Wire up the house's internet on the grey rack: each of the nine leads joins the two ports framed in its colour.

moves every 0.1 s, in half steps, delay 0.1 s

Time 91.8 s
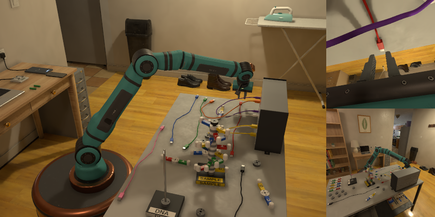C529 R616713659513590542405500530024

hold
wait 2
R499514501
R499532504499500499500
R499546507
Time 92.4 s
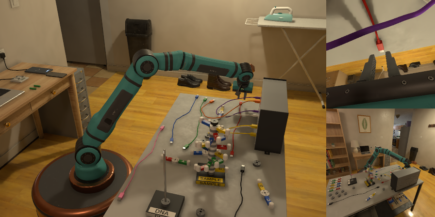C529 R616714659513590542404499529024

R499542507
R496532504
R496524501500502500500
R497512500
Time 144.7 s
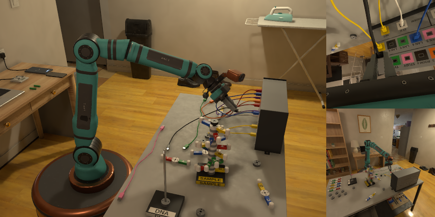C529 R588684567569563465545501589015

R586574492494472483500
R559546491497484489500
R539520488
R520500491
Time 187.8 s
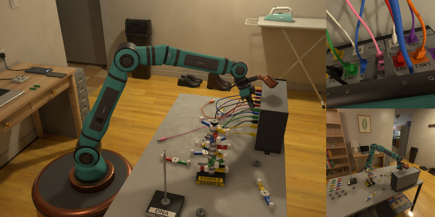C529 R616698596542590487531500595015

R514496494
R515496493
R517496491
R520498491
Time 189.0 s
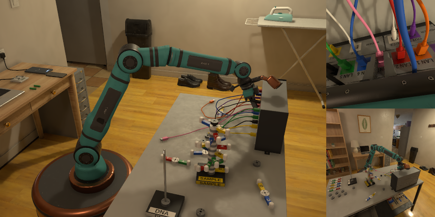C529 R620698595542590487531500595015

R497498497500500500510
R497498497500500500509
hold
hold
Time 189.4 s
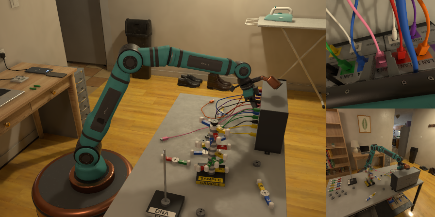C529 R620698595541590487531500595024

R494492500
R482474502
R460452503500506500500
R426432501500522500500
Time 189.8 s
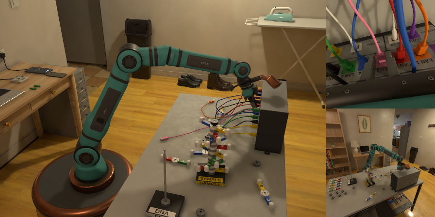C529 R619696595541590487531500595024

R400424497500540500500
R385432492500554500500
R384442488500562500500
R382458483499566501500
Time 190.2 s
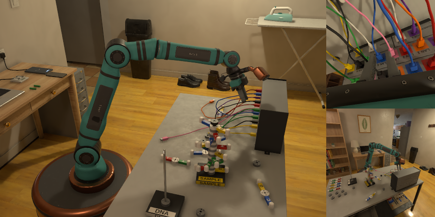C529 R602684595537590478553499585024

R382464483499568501500
R379470481499570501500
R379476478499570501500
R378482476499570501500
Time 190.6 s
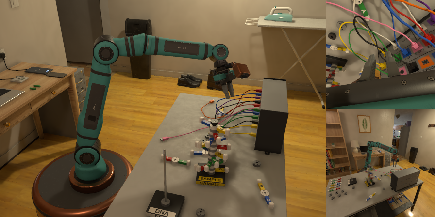C529 R581678592525590464583499556024

R378486476499568501500
R377492475500568503500
R375496474500568503500
R377502472500568503500
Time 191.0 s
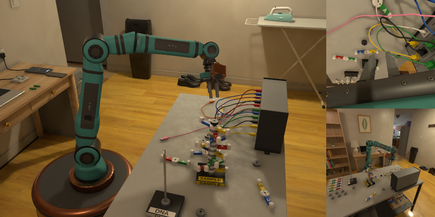C529 R560676588509590457598499518024

R379508472500568503500
R379514469500568503500
R382520469500570503500
R384528468500570503500
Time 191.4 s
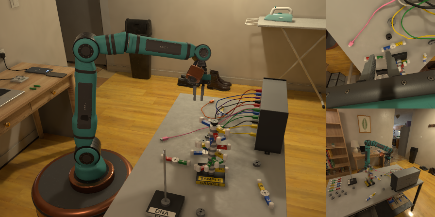C529 R539678583491590457597499477024

R388536466500570503500
R391544466501568501500
R396552466501568501500
R405562466501568501500
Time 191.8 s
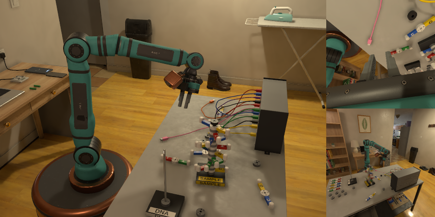C529 R520685577474590465579500439024

R415574467500568503500
R426594467500562503500
R437606470499554501500
R457602478500536500500
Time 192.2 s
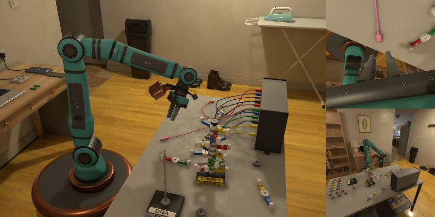C529 R505699572462590478549500413024

R476582488
R489548495500506500500
R496520499
R497502500500500500500
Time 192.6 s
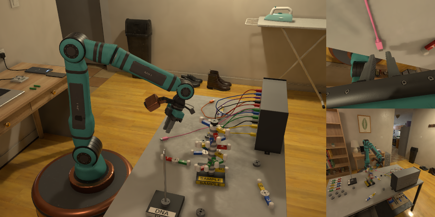C529 R501713569459590483538500408024

hold
hold
R497516500
R496534499500502500500
R494546497
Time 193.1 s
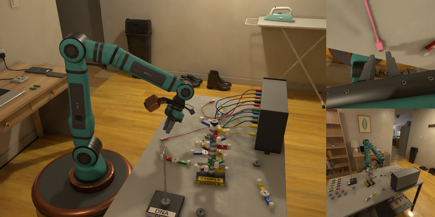C529 R501714569459590483538500408024

R496542499
R496534499
R497526500
hold
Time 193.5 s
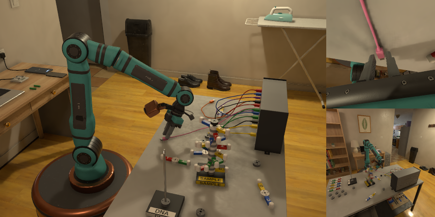C529 R500722569459590483538500407024

hold
hold
R497498500501502499476
hold
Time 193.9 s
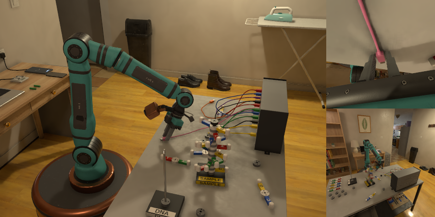C529 R500724569459590483538500407024

hold
R500498500500500500500
hold
hold
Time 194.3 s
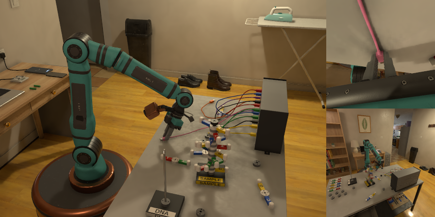C529 R500724569459590484537500407015

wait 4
R499500501
hold
hold
R500472494500496500500
R501440484500488500500
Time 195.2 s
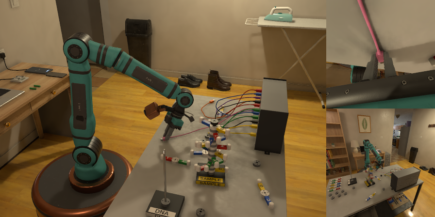C529 R500724569459590484537500407015

R506398459499472501500
R512374433497454506500
R521366409496442507500
R530366398494438506500
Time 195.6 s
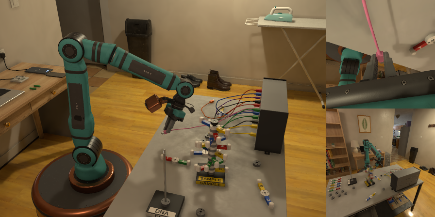C529 R502706561461589476554501416015

R544372395494436503500
R556376396494434500500
R575386411494430500500
R591396429496430499500
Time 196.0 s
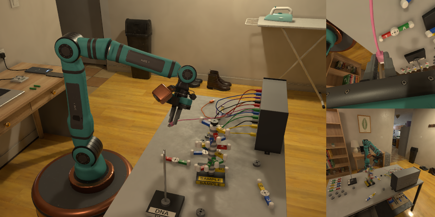C529 R510684543472588462582501443015

R608410463497428500500
R623422491499430499500
R636440523499428499500
R645452549500430497500
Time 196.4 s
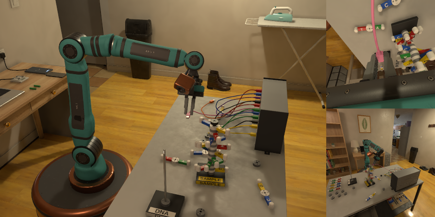C529 R529669537490588453598501482015

R650468570500428497500
R651478583503430497500
R650492590503430497500
R650502593503430497500
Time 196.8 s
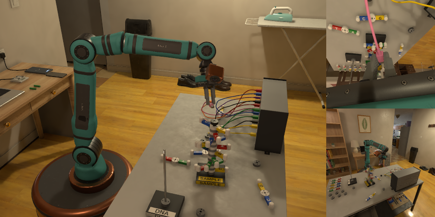C529 R555663549511588453597501525015

R646514594503430497500
R641522593504428499500
R631532586504428501500
R623540577504428501500
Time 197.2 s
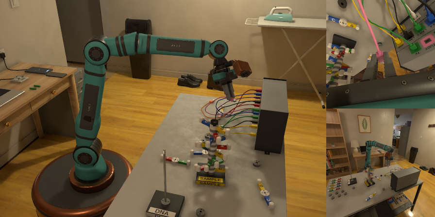C529 R581666565529588463578501563015

R610552562504430501500
R598558548506432500500
R578560529504442501500
R560554513503456500500
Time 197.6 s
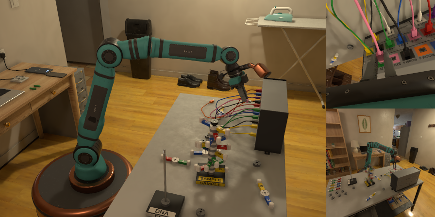C529 R600675576539590479545501589015

R540536502503474500500
R528516497
R515500496
hold
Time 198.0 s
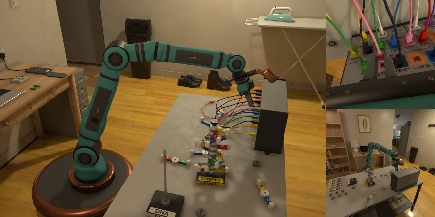C529 R608681576541590487531500595015

hold
hold
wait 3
R501498496
R507496493
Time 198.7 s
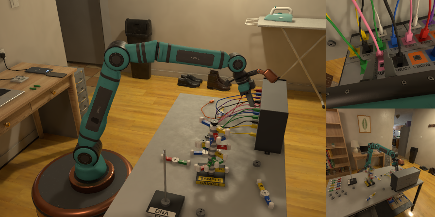C529 R608681576541590487531500595015

R511496491
R513496493
R513496493
R515498493
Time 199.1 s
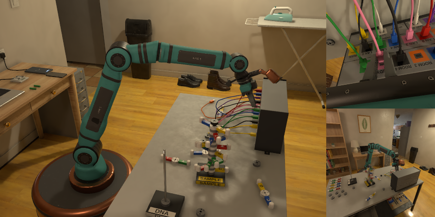C529 R610681575541590487531500595015

R517498491
R517498491
R520498491
R522498491
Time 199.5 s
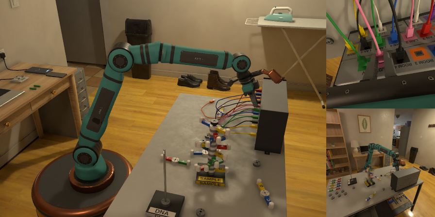C529 R613681575540591487531500595015

hold
R515500493
R507500496
R499500499
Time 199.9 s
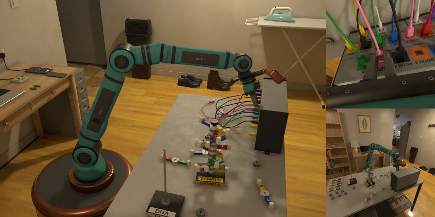C529 R613681574539591488531500595015

hold
R499500499
hold
hold
R499498499
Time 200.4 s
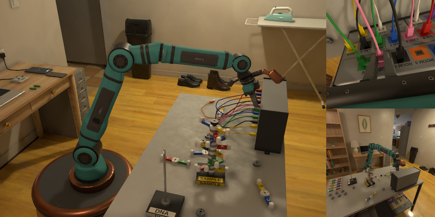C529 R613681574541590487531500595015

R496498499
hold
hold
R496498499500500500510
R496498499500500500509
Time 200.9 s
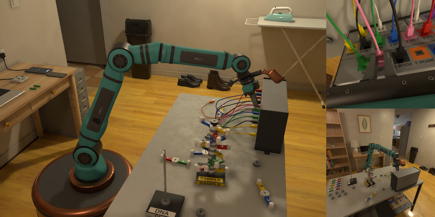C529 R613681574542590487531500595015

hold
hold
R496494501
R483484512
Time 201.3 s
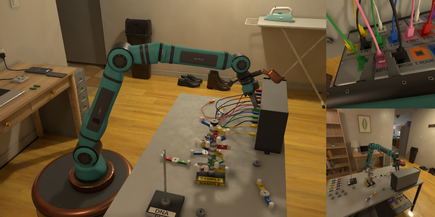C529 R613681574541590487531500595024

R464472529
R439468560
R421474587500498500500
R411486612500488500500
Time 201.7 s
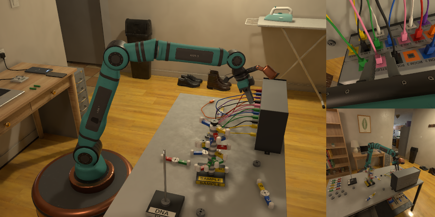C529 R606677581542590487531500595024

R413498622500476500500
R416506627500462500500
R423514631500454500500
R427520635501448501500
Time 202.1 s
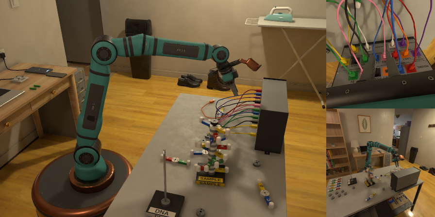C529 R591677603543590493516501599024

R433524638501448501500
R437530640503446500500
R443536639503448500500
R451544639503448500500
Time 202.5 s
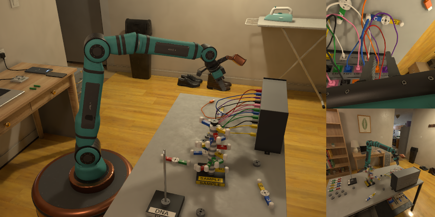C529 R580682627543590506484501599024

R458552641501448501500
R468564636501446501500
R475578629503448500500
R485592611503452500500
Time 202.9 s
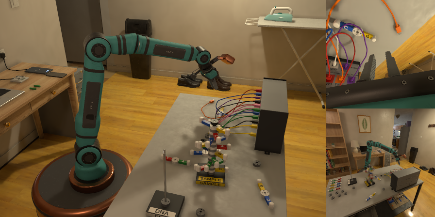C529 R573692651539590519454501589024

R493604591503460500500
R499596558503472500500
R500576528
R500542508
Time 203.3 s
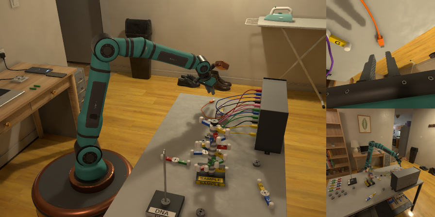C529 R572710666534590528435500576024

R499516501
R499502501500500500500
R497498500
hold
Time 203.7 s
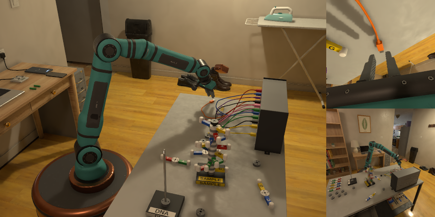C529 R572714667533590529435500576024

R499500499
R501514501
R504532504
R506542506
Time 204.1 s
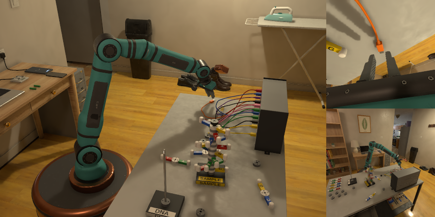C529 R572715667533590529435500576024

R506542506
R504532504
R501524504500500500500
hold
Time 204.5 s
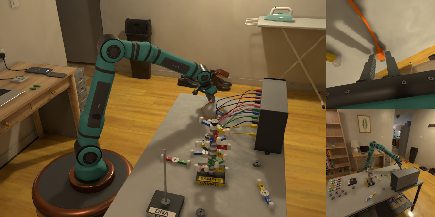C529 R573723668533590529435500576024

R497502500
hold
R499496499500500500476
hold
hold
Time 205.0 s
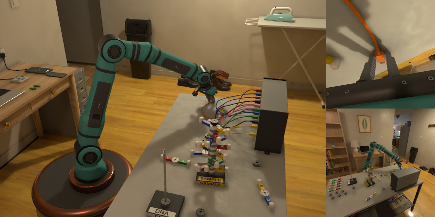C529 R573724669533590528435500576024

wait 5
R497496497
hold
hold
hold
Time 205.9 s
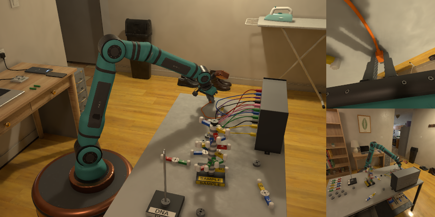C529 R573724668533590528435500576015

R494472494500502500500
R486446486499504501500
R463416464494512506500
R440406441492520511500
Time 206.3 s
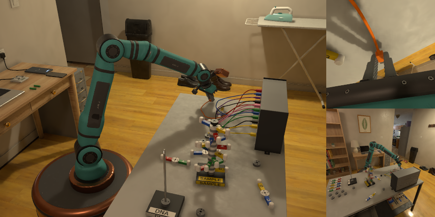C529 R572719667533590528436500577015

R422404419490528513500
R415408406490530513500
R418414398493530510500
R426412392494530509500
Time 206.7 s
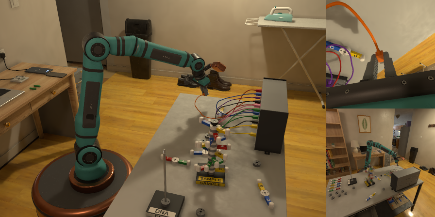C529 R559703653530594518449500586015

R445406391496532507500
R464394393497536503500
R497386400499540501500
R527382406500544497500
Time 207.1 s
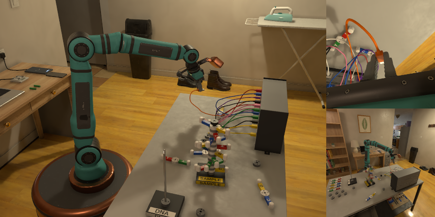C529 R550686635530595511467499595015

R558386414499546496500
R581396420498546493500
R602414426498544493500
R619434429498540493500
